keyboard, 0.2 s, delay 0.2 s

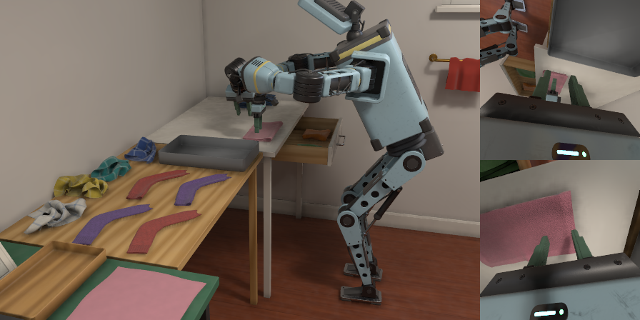R 73 658 2122, 0 100 0, -26 0 -96, 44. L 7 510 1873, 12 90 41, -96 1 27, 36. Base. Camera 1489, -1 36 93, 100 2 0

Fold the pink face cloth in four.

R> f4
